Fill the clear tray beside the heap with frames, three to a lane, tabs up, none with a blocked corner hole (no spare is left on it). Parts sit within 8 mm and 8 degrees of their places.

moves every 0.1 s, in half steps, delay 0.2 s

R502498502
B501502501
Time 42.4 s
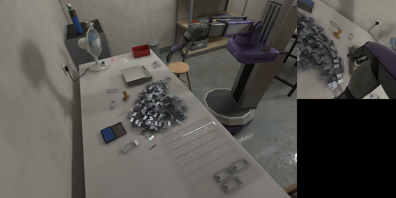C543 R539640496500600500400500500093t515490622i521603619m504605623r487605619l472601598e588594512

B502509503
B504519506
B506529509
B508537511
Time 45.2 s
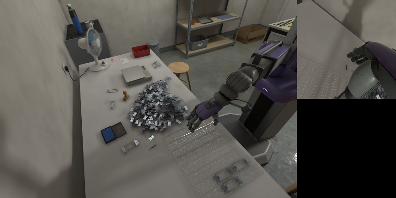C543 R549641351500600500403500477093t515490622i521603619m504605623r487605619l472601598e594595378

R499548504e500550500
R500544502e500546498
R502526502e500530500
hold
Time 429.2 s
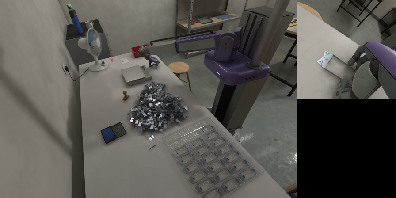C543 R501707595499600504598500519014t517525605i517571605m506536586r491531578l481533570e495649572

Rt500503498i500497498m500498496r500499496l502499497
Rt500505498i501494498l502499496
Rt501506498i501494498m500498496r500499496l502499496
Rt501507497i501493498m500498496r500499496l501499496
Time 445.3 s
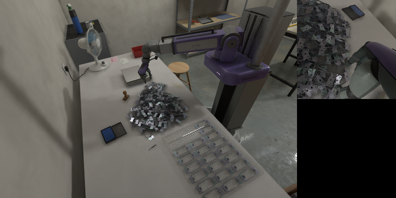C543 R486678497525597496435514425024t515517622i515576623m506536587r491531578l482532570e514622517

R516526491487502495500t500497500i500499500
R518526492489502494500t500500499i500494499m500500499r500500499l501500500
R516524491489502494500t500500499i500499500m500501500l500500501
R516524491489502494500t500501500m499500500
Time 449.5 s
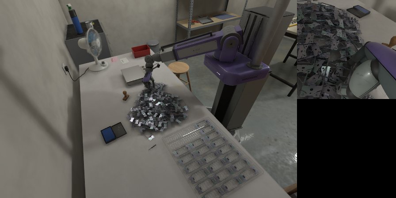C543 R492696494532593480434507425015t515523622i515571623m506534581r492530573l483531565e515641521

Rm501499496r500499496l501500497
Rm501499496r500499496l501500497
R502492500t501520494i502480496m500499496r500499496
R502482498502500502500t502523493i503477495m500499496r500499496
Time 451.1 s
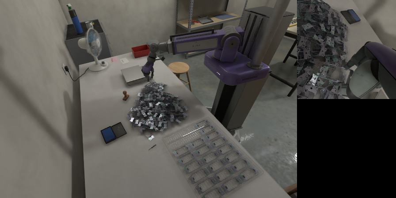C543 R490674496506600504434507425014t515522622i515569623m507532570r492528564l483531556e527619512

R436460472528504504500t502515496i502488498
R415450458540508506500t501512497i501489498
R400446440547510510500t501511498i501490499
R399450426549512512500t500509498i501491499m500500501l501500502
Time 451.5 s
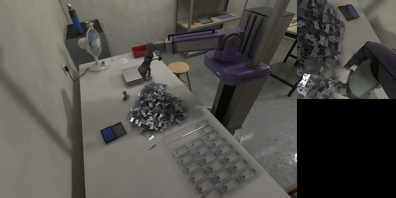C543 R479668492505598520432518429014t515523622i515571623m507532570r492529564l483531556e518612502

R402458410550512517500m500501503r500501500
R409470399547512520500t500508498i501492499m500501504r500501501l501500503
R420482387544510526500t501508498i501493499m500501504r500500501l501500504
R431494379539508529500m500500503r500500501l500500504
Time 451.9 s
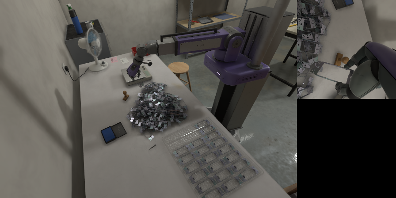C543 R460660477499587550424532443015t514522622i515570623m507533572r492530565l483531557e504606474

R443506372537502530500i501494499m499500503r499500501
R452514367532500531500r499500501l500500503
R465524364528496530500t501508499m500501502
R476528364524492530500l501500502
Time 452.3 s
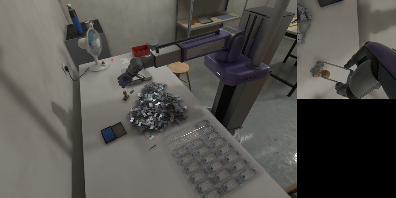C543 R449659457489573568417531453015t515522622i515570623m507533575r492529568l483531560e499609451

R486532364522488529500m500500502l501500502
R493534368519486528500r500501500
R503538370515486528500
R509542369513484527500
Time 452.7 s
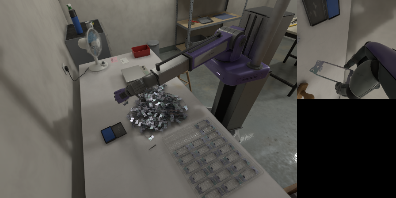C543 R443665428470555578414521453015t515522623i515570623m507533578r492530570l483530562e501625417

R517544371511480527500
R522542374509478524500
R530544376507478524500
R534546378508478522500
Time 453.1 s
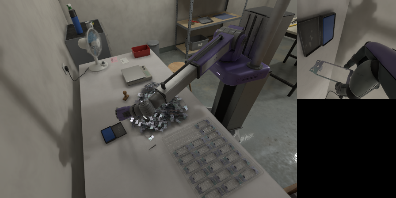C543 R445673402452541578418511444015t515522623i515570623m507533578r492530570l483531562e509640396

R541548384506478522500
R543546391505478517500
R546544408501482513500
R542538427497488504500
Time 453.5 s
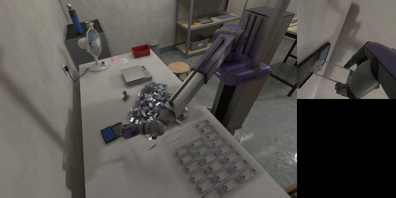C543 R451682379437530571426502433015t515522623i515570623m507533578r492530570l483531562e519654380

R537526449484494488500
R534516464473498474500
R528508475459500461500
R522506482453500451500
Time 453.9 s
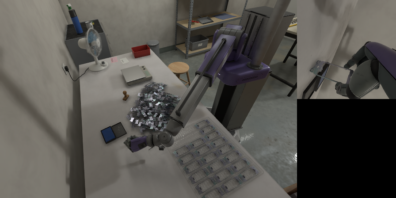C543 R458688367435539565429500429015t515522623i515570623m507533578r492530570l483531562e525657374

R519506486446500446500
R517506487446500446500
R515510487446500446500
R513512488446500446500
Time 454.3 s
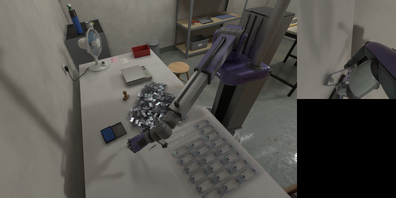C543 R463692362454576546429500429016t515521623i515570623m507533578r492530570l483531562e520644379

R510516492444500445500
R508518493444500445500
R505522497446500446500
R504520499448500448500
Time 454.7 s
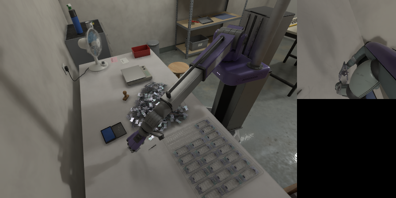C543 R467696359486598514429500429015t515521623i515570623m507533578r492530570l483531562e509640390

R502502502456500456500
R497478505468500467500
R494452511482498480500
R491436512
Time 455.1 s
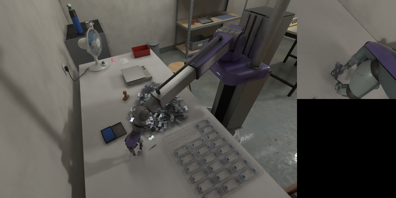C543 R468697357515598486429500429015t515521623i515570623m507533578r492530570l483531562e498642401

R492438511496500497500
R494454507
R499474506
hold
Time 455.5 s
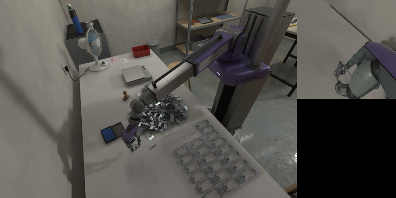C543 R466686359519597482429500429015t515521623i515570623m507533578r492530570l483531562e495634404

R502496502
hold
hold
hold
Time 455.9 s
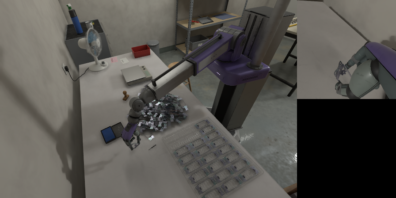C543 R466685359519597482429501429015t515521623i515570623m507533578r492530570l483531562e495633405

hold
hold
R501496504
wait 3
R516492501501490504500
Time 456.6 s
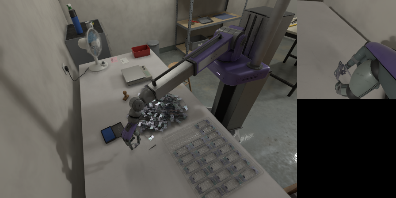C543 R466685359519597482429500429015t515521623i515570623m507533578r492530570l483531562e495633405

R539486500502480509500
R573478501505462517500
R599474505508448522500
R621476509509436526500
